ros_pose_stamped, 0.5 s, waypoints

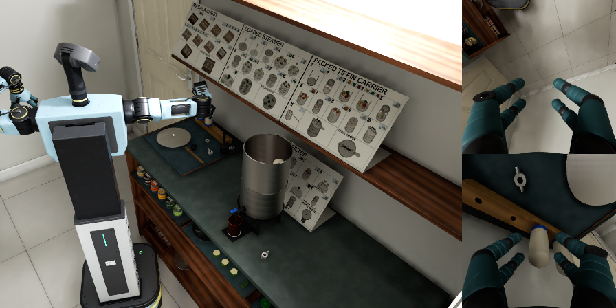R 482 -588 154, 29 -17 -94, 51 86 0, 50, tips 18 -34 131, 19 32 131, -19 33 131, -19 -33 131. L 380 311 333, 29 0 -96, -1 100 0, 43, tips 19 29 131, 19 -30 131, -19 -29 130, -19 29 131. Base. Camera -1333 -259 1317, 76 -21 -62, -23 -97 5
right_pose: {position: {x: 0.4822, y: -0.5880, z: 0.1540}, orientation: {x: 0.262, y: 0.950, z: -0.046, w: 0.164}}
right_gripper: {position: 0.0501}
right_thumb: {thumb_x: 0.0183, thumb_y: -0.0339, thumb_z: 0.1307}
right_index: {index_x: 0.0186, index_y: 0.0324, index_z: 0.1306}
right_middle: {middle_x: -0.0186, middle_y: 0.0327, middle_z: 0.1308}
right_ring: {ring_x: -0.0186, ring_y: -0.0326, ring_z: 0.1309}
left_pose: {position: {x: 0.3797, y: 0.3115, z: 0.3329}, orientation: {x: -0.003, y: 0.989, z: 0.000, w: 0.149}}
left_gripper: {position: 0.0429}
left_thumb: {thumb_x: 0.0190, thumb_y: 0.0294, thumb_z: 0.1306}
left_index: {index_x: 0.0186, index_y: -0.0297, index_z: 0.1309}
left_middle: {middle_x: -0.0186, middle_y: -0.0293, middle_z: 0.1305}
left_ring: {ring_x: -0.0186, ring_y: 0.0294, ring_z: 0.1306}
base: {forward: 0.0000, left: 0.0000, turn_left: 0.000}

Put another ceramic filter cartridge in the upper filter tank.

right_pose: {position: {x: 0.5317, y: -0.6172, z: 0.1324}, orientation: {x: 0.262, y: 0.950, z: -0.046, w: 0.164}}
right_gripper: {position: 0.0555}
right_thumb: {thumb_x: 0.0183, thumb_y: -0.0358, thumb_z: 0.1309}
right_index: {index_x: 0.0186, index_y: 0.0362, index_z: 0.1308}
right_middle: {middle_x: -0.0186, middle_y: 0.0362, middle_z: 0.1311}
right_ring: {ring_x: -0.0186, ring_y: -0.0360, ring_z: 0.1311}
left_pose: {position: {x: 0.3804, y: 0.3111, z: 0.3327}, orientation: {x: -0.003, y: 0.989, z: 0.000, w: 0.149}}
left_gripper: {position: 0.0432}
left_thumb: {thumb_x: 0.0190, thumb_y: 0.0288, thumb_z: 0.1306}
left_index: {index_x: 0.0186, index_y: -0.0292, index_z: 0.1310}
left_middle: {middle_x: -0.0186, middle_y: -0.0292, middle_z: 0.1305}
left_ring: {ring_x: -0.0186, ring_y: 0.0297, ring_z: 0.1306}
